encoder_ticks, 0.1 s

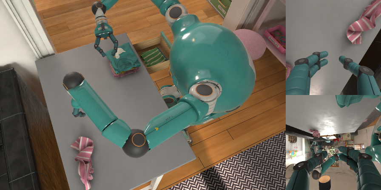R joints 101 93 -66 113 -15 52 8, 463 -110 897, -11 93 -35, -99 -11 0, 28, tips 0 -23 146, 12 22 146, -12 22 147. L joints 122 62 -67 89 98 -101 -89, 574 167 850, -1 0 -100, 82 57 -1, 28, tips 0 23 145, 12 -21 146, -12 -22 147. Torso joints 272. Base. Camera 405 619 1740, -8 -49 -87, -99 13 2
3193,3102,1295,3330,1875,2635,2144,28,0,-23,146,12,22,146,-12,22,147,3441,2758,1288,3060,3164,900,1032,28,0,23,145,12,-21,146,-12,-22,147,272,0,0,2048

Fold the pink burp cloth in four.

3192,3105,1295,3333,1876,2633,2143,28,0,-23,146,12,22,146,-12,22,147,3441,2758,1288,3061,3165,899,1033,27,0,23,145,12,-22,146,-12,-22,147,272,13,2,2105
